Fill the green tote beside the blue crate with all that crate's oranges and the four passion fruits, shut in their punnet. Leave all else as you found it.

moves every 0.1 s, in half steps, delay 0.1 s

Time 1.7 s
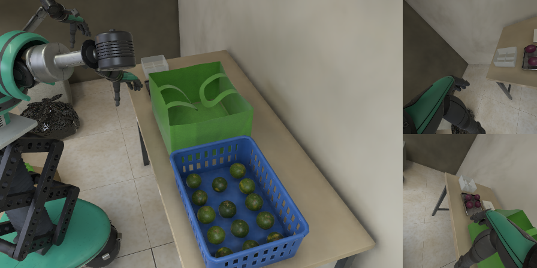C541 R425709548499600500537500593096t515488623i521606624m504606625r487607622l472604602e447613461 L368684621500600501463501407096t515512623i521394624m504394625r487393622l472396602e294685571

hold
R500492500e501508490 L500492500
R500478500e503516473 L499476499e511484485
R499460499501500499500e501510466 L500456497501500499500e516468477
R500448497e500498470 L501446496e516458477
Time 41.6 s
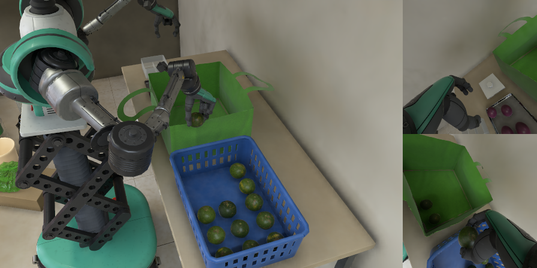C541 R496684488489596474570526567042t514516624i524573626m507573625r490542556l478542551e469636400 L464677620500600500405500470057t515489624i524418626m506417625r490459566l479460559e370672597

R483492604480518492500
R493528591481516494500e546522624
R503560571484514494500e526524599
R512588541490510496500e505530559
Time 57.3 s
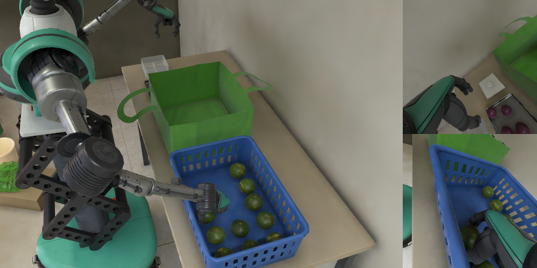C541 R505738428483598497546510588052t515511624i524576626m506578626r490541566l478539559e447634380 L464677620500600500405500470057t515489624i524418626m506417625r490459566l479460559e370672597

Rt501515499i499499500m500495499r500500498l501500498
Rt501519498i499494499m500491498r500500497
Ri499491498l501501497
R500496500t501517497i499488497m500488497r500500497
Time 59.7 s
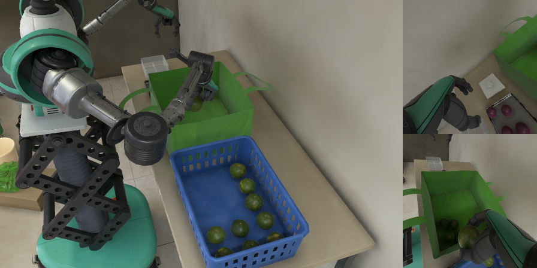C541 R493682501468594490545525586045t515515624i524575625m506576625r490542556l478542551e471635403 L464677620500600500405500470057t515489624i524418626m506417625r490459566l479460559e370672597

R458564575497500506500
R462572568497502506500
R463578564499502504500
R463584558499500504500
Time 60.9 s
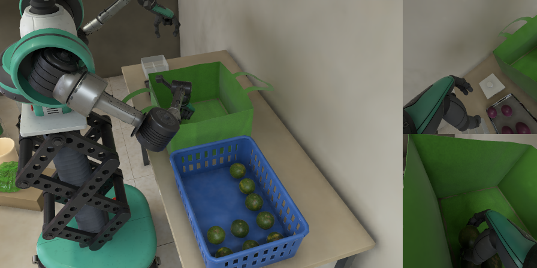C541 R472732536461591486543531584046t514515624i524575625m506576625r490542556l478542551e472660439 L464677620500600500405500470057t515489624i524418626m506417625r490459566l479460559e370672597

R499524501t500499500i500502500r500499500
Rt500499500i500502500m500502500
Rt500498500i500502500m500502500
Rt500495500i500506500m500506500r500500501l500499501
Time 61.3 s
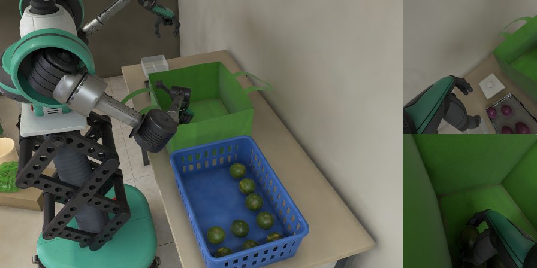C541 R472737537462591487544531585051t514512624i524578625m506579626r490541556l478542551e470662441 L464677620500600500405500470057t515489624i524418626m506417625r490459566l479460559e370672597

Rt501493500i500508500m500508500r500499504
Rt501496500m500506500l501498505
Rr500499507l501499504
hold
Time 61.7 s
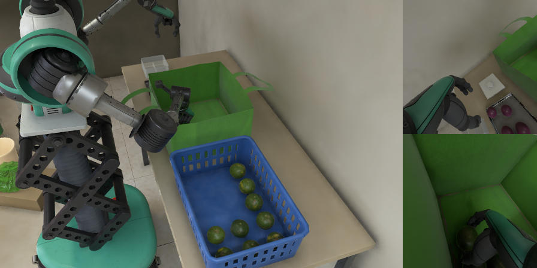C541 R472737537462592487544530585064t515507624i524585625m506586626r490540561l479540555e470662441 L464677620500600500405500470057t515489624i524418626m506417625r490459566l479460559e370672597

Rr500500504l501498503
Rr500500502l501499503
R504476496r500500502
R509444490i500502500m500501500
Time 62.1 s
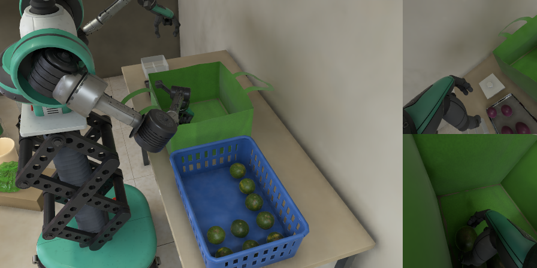C541 R472736536462591487544531585064t515507624i524586625m506586626r490540565l479538558e470662441 L464677620500600500405500470057t515489624i524418626m506417625r490459566l479460559e370672597

R517418478t500499500m500502500l500500501
R524406465l500500501e524456457
R532404456
R535406450500502500500
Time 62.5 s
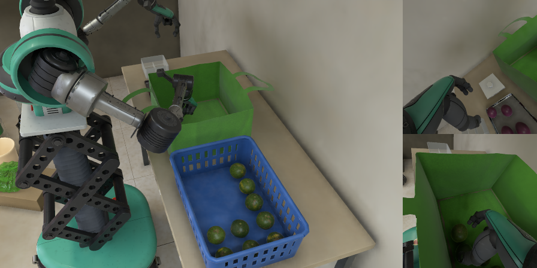C541 R477716530462592487544530585066t515506624i524587625m506588626r490540566l479539559e475654431 L464677620500600500405500470057t515489624i524418626m506417625r490459566l479460559e370672597

R536410446500502497500
R538414440501504493500
R538418435501504490500
R538422432501506490500
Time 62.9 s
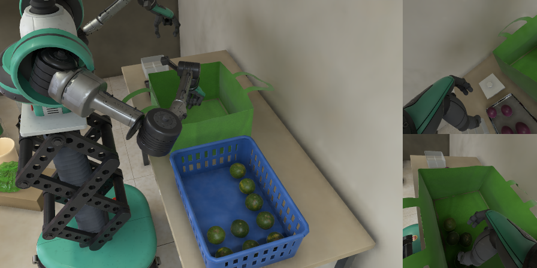C541 R484700519466593489548527584067t515506624i524587625m506588626r490540566l479539559e476647421 L464677620500600500405500470057t515489624i524418626m506417625r490459566l479460559e370672597

R539428425502506489500
R539438419504508487500e475454423
R539454411502508486500
R538468405502508486500
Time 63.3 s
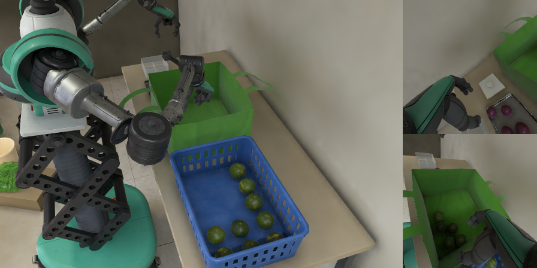C541 R493686503475596493554520581067t515506624i524587625m506588626r490540566l479539559e472638406 L464677620500600500405500470057t515489624i524418626m506417625r490459566l479460559e370672597

R538488399504508484500
R538506396504508484500
R537520398502508486500
R537528401502508486500
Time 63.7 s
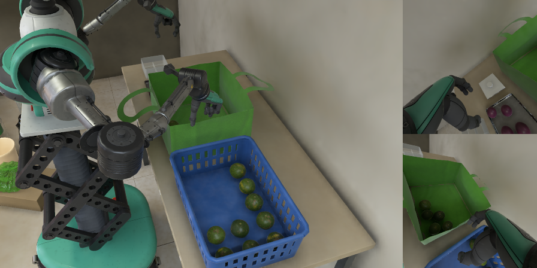C541 R503686479487599497562511578067t515506624i524587625m506588626r490540566l479539559e456629385 L464677620500600500405500470057t515489624i524418626m506417625r490459566l479460559e370672597

R538534402502508486500
R538540405502506486500
R537542406502506489500
R538544405501506490500
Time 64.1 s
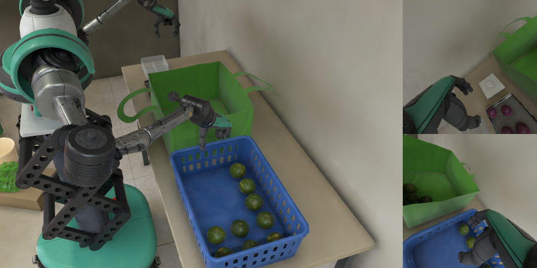C541 R511694458497600499566503575067t515506624i524587625m506588626r490540566l479539559e445624377 L464677620500600500405500470057t515489624i524418626m506417625r490459566l479460559e370672597

R538546408501504493500
R540548409
R540550412
R540552412
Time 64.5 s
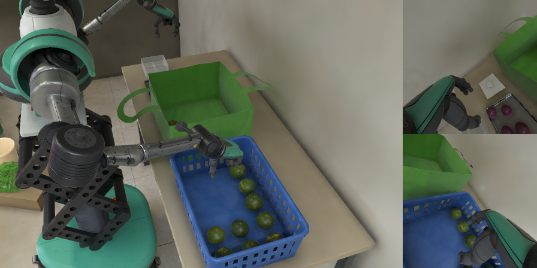C541 R519703441499600500568500574067t515506624i524587625m506588626r490540566l479539559e442622376 L464677620500600500405500470057t515489624i524418626m506417625r490459566l479460559e370672597

R539554413
R539556413
R536562419
R532568429
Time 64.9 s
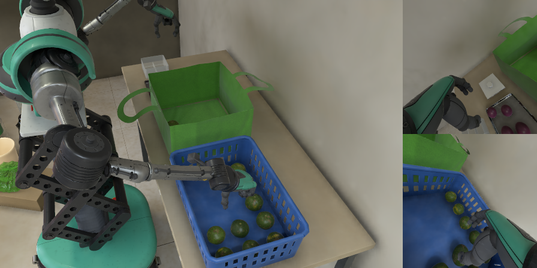C541 R528717421499600500568500574067t515506624i524587625m506588626r490540566l479539559e445627378 L464677620500600500405500470057t515489624i524418626m506417625r490459566l479460559e370672597

R521552451
R509522478
hold
hold
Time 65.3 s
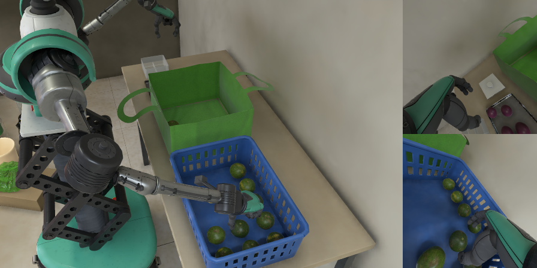C541 R531723414499600500568500574067t515506624i524587625m506588626r490540566l479539559e447631380 L464677620500600500405500470057t515489624i524418626m506417625r490459566l479460559e370672597

R500538503e513514512
R502576504
R503576506
R500554500499500499500
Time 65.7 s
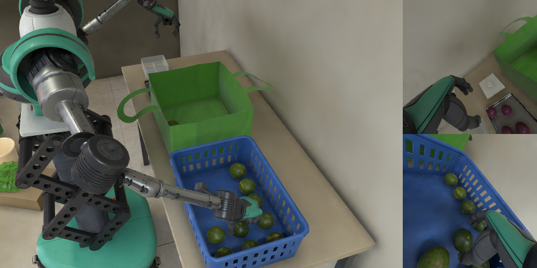C541 R531733415499600500568500574067t515506624i524587625m506588626r490540566l479539559e450635382 L464677620500600500405500470057t515489624i524418626m506417625r490459566l479460559e370672597

R500526500
hold
hold
Rt500503500i500497500m500497500
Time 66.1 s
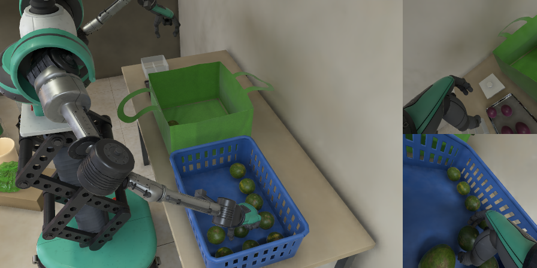C541 R531738415500600500568500574067t515506624i524587625m506588626r490540566l479539559e451640385 L464677620500600500405500470057t515489624i524418626m506417625r490459566l479460559e370672597

Rt500509500i500491500m500492500
Rt500512500i500488500m500488500
Rt500512500i500488500m500488500
Rt500502500i500499500m500499500
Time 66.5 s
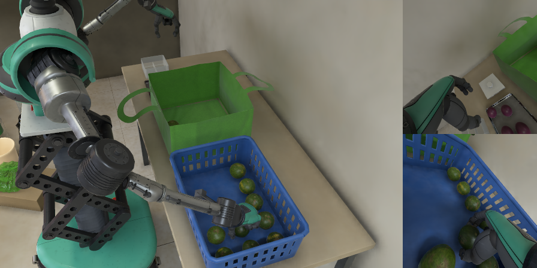C541 R531738415500600500568500574048t515515625i524578625m506578626r490540566l479539559e451640385 L464677620500600500405500470057t515489624i524418626m506417625r490459566l479460559e370672597

Rt500507499i499498500m500500499r500500498l500501499
Rt501513498i499495499m500497498r500500497l500500497
Rt501515498i499493499m500494498l501500497
R499496501t501516497i499488498m500490498r500500497l501501497
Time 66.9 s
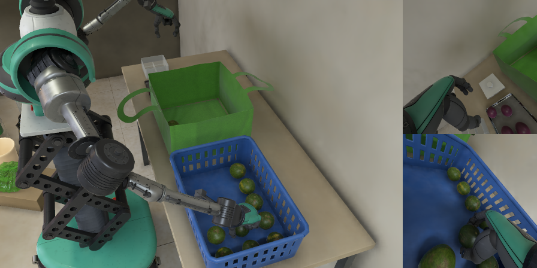C541 R531738415500600500568500574045t515518624i524578625m506578625r490540564l479539557e451640385 L464677620500600500405500470057t515489624i524418626m506417625r490459566l479460559e370672597

R498476509r500500497l501501498
R497452519l500500498
R493434540t501516497r500500497l500500498
R488424560m500493498l500500498
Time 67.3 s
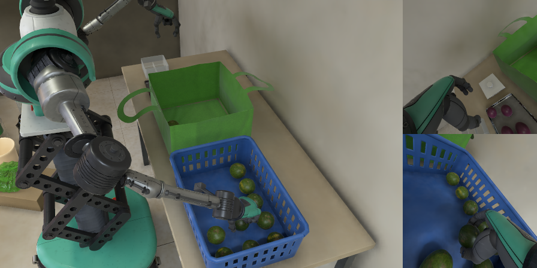C541 R531732418500600499568500574043t515518624i524577625m506576625r490540561l479540555e450636383 L464677620500600500405500470057t515489624i524418626m506417625r490459566l479460559e370672597

R485422576
R484426580r500501498l500501498
R482430584
R483432587
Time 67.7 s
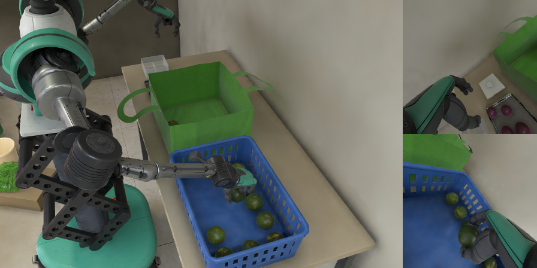C541 R527714436500600499567500574043t515518624i524577625m506576625r490541558l479541552e448628379 L464677620500600500405500470057t515489624i524418626m506417625r490459566l479460559e370672597

R481436589r500501499l500501499
R481438591
R483438593
R481442594497500500500t502516498r499501499
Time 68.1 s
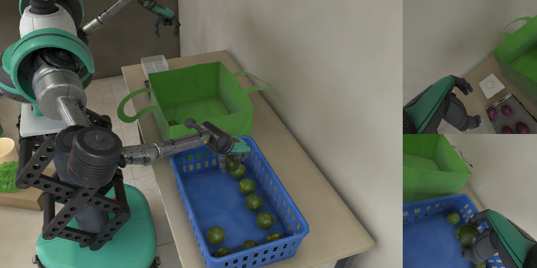C541 R523702453500600499568500574043t515518624i524576625m506576625r490541557l478541551e449627380 L464677620500600500405500470057t515489624i524418626m506417625r490459566l479460559e370672597

R480444596493500499500e541506529
R479446600486498498500e553506540
R479448600480498498500
R479450603477498495500
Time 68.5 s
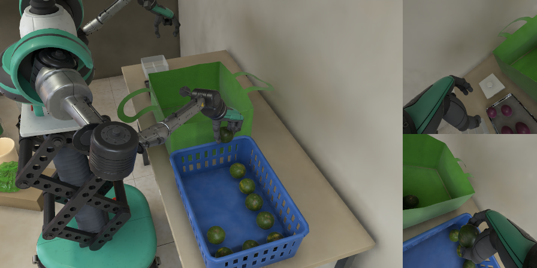C541 R519689476502599489567507574044t515518624i524577625m506576625r490542556l478542551e461629389 L464677620500600500405500470057t515489624i524418626m506417625r490459566l479460559e370672597

R478456604477498495500
R478462607477498495500
R476474609479498497500e569504612
R478492607480498498500e559498619
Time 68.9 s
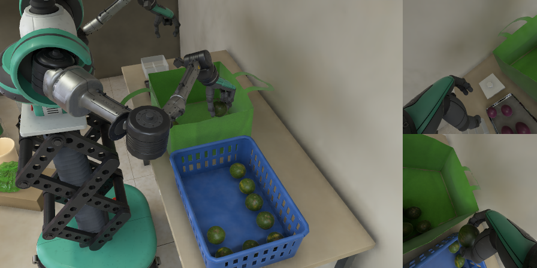C541 R514682498505596473566517573044t515518624i524577625m506576625r490542556l478542551e476632410 L464677620500600500405500470057t515489624i524418626m506417625r490459566l479460559e370672597

R484526594486498498500e538512603
R491558575
R496588545499500499500
R501604517
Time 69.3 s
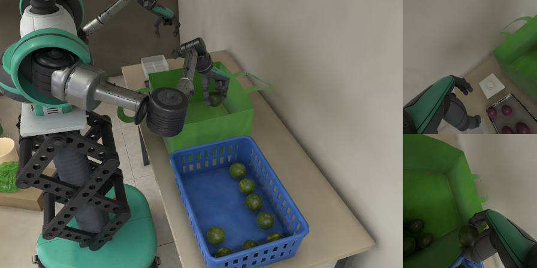C541 R512692514506594466566521572044t515518624i524577625m506576625r490542556l478542551e481637428 L464677620500600500405500470057t515489624i524418626m506417625r490459566l479460559e370672597

R504612498
R505614494e487540505
R505614491e488538508
R502610491e485540511
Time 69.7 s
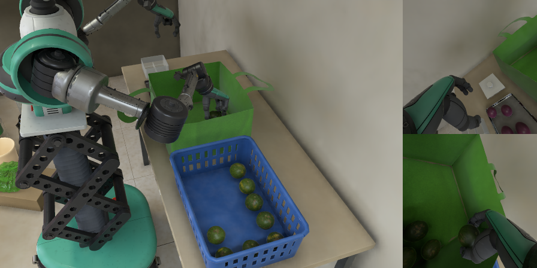C541 R513716514506594466566521572044t515518624i524577625m506576625r490542556l478542551e479645431 L464677620500600500405500470057t515489624i524418626m506417625r490459566l479460559e370672597

R501600493
R501588493t501513498i499492499m500495499r500501499
R500570494t500504500i500497500m500498500r500501500
R498550496t500499500i500501500m500501500r500499500
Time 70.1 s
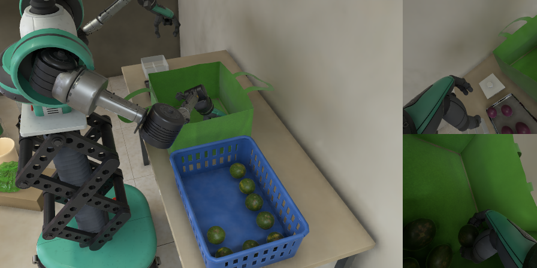C541 R514735513506594466566521572044t515517624i524577625m506576625r490543556l478542551e476653434 L464677620500600500405500470057t515489624i524418626m506417625r490459566l479460559e370672597

R499526499t500499500i500501500m500501500r500499500
Rt500499500i500502500m500502500
Rt500498500i500502500m500503500
Rt500494500i500506500m500506500r500500501l500499501
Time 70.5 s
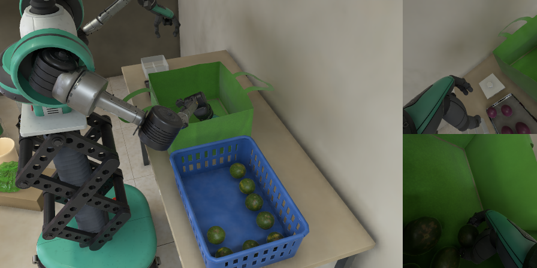C541 R513738513507594467566521572049t515515625i524580625m506579625r490542556l478542551e475655434 L464677620500600500405500470057t515489624i524418626m506417625r490459566l479460559e370672597

Rt500492500i499507500m500506500r500499504
Ri499506500l501498505
Ri500502500r500499507l501499504
Rt500499500i500499500l501498504
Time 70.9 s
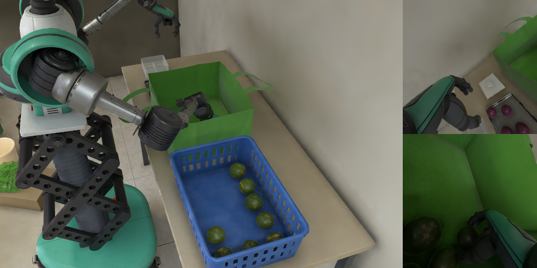C541 R513738513507594467566521572062t515508625i524586626m506584625r490541560l478540554e475655434 L464677620500600500405500470057t515489624i524418626m506417625r490459566l479460559e370672597

Rt500501500r500500504l500500504
Rr500500502l500500504
Rr500500502l500500502
R500492500l500500501
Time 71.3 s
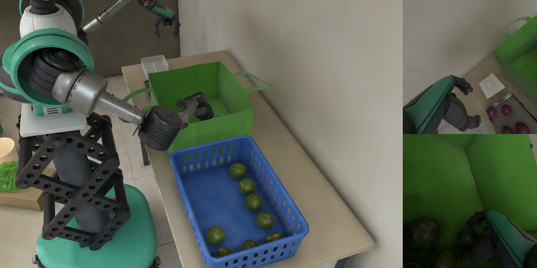C541 R513738513507594467566521572061t515508625i524585626m506585625r490540565l478539559e475655434 L464677620500600500405500470057t515489624i524418626m506417625r490459566l479460559e370672597

R501460501
R500426503t500496500i500504500m500504500e515468484
R497404506e519458482
R496392510m500504500e518456486
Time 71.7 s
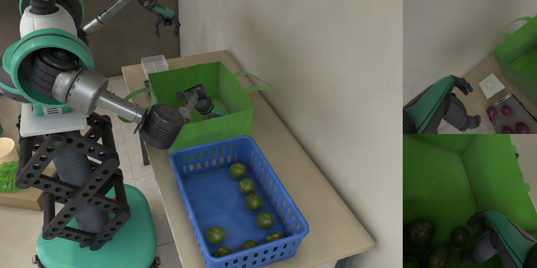C541 R513727513507594467566520572065t515507625i524587626m506586625r490540566l478539559e476651432 L464677620500600500405500470057t515489624i524418626m506417625r490459566l479460559e370672597

R496388510e517458491
R495386509e515456492
R493388502e514456491
R495390490
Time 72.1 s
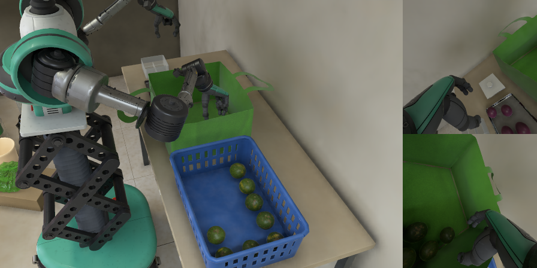C541 R512701515507594467566520572069t515505625i524589626m506589625r490540566l478539559e480640429 L464677620500600500405500470057t515489624i524418626m506417625r490459566l479460559e370672597

R498402463
R500416435503500503500
R502444409507502507500
R504472392510502509500
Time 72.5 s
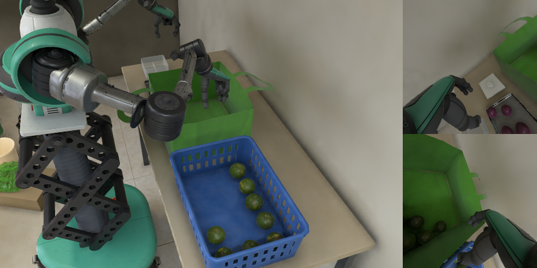C541 R512683503506595469566519572069t515505625i524589626m506589625r490540566l478539559e478633415 L464677620500600500405500470057t515489624i524418626m506417625r490459566l479460559e370672597

R505496385513502509500
R505512385515504511500e433480393
R505522388516504512500e426476403
R504530389516504512500
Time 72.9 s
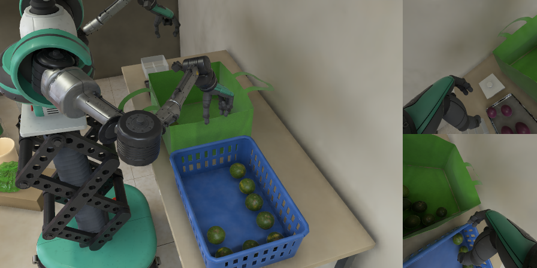C541 R513685479498598480566517573069t515505625i524589626m506589625r490540566l478539559e464629393 L464677620500600500405500470057t515489624i524418626m506417625r490459566l479460559e370672597

R504536389516504512500
R502542391516504512500
R502544394517502511500
R504546395517502511500
